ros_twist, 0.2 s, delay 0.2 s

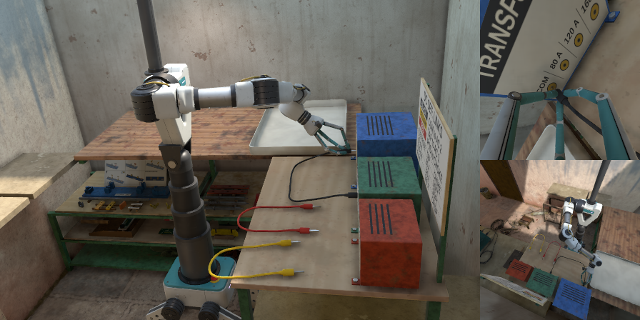R 654 212 56, 76 0 -66, -66 -1 -76, 16, tips 0 -12 197, 12 8 198, -14 8 198. Base. Camera 723 -1508 867, -26 86 -43, 96 24 -11

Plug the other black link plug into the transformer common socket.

twist: {linear: {x: 0.037, y: 0.000, z: 0.010}, angular: {x: 0.00, y: 0.00, z: 0.00}}
gripper: {position: 0.013}
thumb: {thumb_x: 0.000, thumb_y: 0.003, thumb_z: -0.005}
index: {index_x: -0.005, index_y: 0.000, index_z: -0.005}
middle: {middle_x: 0.000, middle_y: 0.000, middle_z: -0.005}
cmd_vel: {linear: {x: 0.000, y: 0.000}, angular: {z: 0.00}}
